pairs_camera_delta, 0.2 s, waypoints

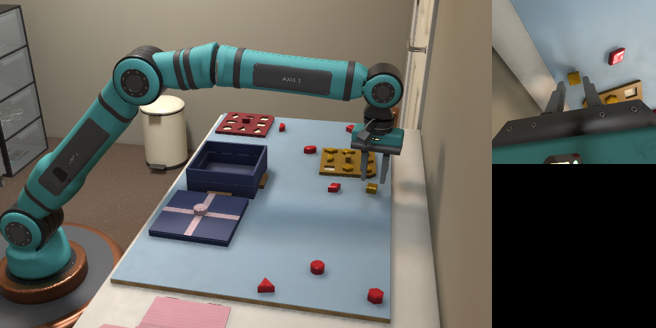R 300 29 1323, 1 89 46, -94 -15 32, 33. Base. Camera 695, -1 -89 -46

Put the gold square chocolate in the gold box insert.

position x=+0 y=+13 z=+7 | base forward=+0 left=+0 turn_left=+0.0
